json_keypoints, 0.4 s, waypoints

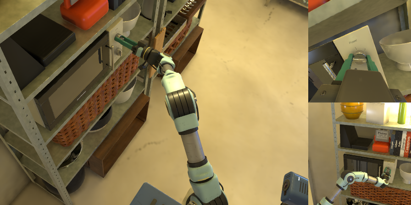R 874 -554 159, 100 0 1, 0 -89 -46, 39. Camera 294 304 1217, 20 -51 -84, -85 -52 11
{"arm": {"points": [753.5, -553.9, 157.6, 873.5, -528.3, 172.2, 873.6, -580.2, 145.0]}}

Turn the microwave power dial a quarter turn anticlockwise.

{"arm": {"points": [753.6, -552.9, 158.0, 873.8, -544.9, 158.9, 873.4, -564.9, 158.3]}}
